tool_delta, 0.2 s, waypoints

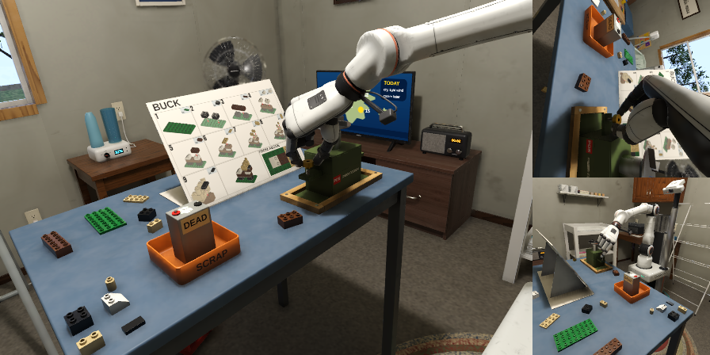R 74 284 794, -3 86 50, -100 0 -6, 10, tips 22 43 177, 22 87 178, 9 63 92, -14 60 83, -31 58 75. Base. Camera 398, -3 37 93, 100 9 0

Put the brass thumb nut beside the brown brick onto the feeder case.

R502500504500500500490t501506499i501494499m500500500r500500500l501500500 B500500500
